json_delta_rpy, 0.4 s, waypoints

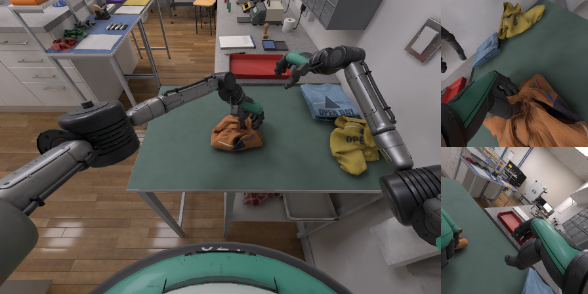R 660 -224 1050, 31 14 -94, 85 40 34, 46, tips 15 16 124, 21 77 125, 4 77 126, -12 77 122, -27 80 109. L 543 -108 925, 0 0 -100, -19 98 0, 20, tips 14 -32 123, 21 -65 125, 4 -68 125, -13 -66 122, -28 -67 109. Base. Head 0 52. Camera 85 0 1417, 60 0 -80, 0 -100 0

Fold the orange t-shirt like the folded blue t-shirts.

{"right": {"position": {"x": 0.6, "y": 0.1, "z": -0.4}, "grip": 0.48, "thumb": {"thumb_x": 0.1, "thumb_y": 0.0, "thumb_z": 0.0}, "index": {"index_x": 0.0, "index_y": 0.1, "index_z": 0.0}, "middle": {"middle_x": 0.1, "middle_y": 0.6, "middle_z": 0.0}, "ring": {"ring_x": -0.1, "ring_y": 0.6, "ring_z": 0.0}, "little": {"little_x": -0.4, "little_y": -0.4, "little_z": -0.1}}, "left": {"position": {"x": -0.5, "y": 0.6, "z": -3.2}, "rotation": {"roll": 0.0, "pitch": 0.2, "yaw": 0.0}, "grip": 0.00, "thumb": {"thumb_x": 2.0, "thumb_y": -15.0, "thumb_z": -4.1}, "index": {"index_x": 0.0, "index_y": 10.2, "index_z": -2.4}, "middle": {"middle_x": 0.0, "middle_y": 5.5, "middle_z": -1.1}, "ring": {"ring_x": 0.5, "ring_y": 5.1, "ring_z": 0.1}, "little": {"little_x": 0.0, "little_y": 4.5, "little_z": 0.0}}, "base": {"forward": 0.1, "left": -0.1, "turn_left": 0.0}}
